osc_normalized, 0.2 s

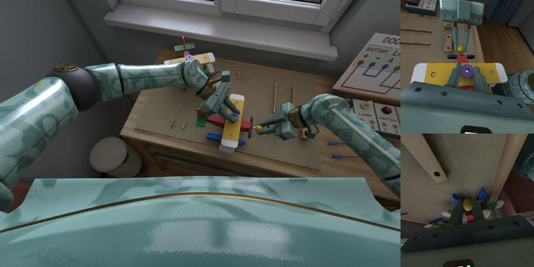R 368 -230 875, 13 55 -83, -98 22 0, 20. L 392 -120 929, -37 -73 -57, -89 46 0, 29. Base. Camera 105 0 1418, 41 0 -91, 0 -100 0

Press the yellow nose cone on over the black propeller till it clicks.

[0.004, 0.007, 0.005, 0.000, 0.000, 0.000, 0.80, 0.000, 0.000, 0.000, 0.000, 0.000, 0.000, 0.66, 0.000, 0.000, 0.000]
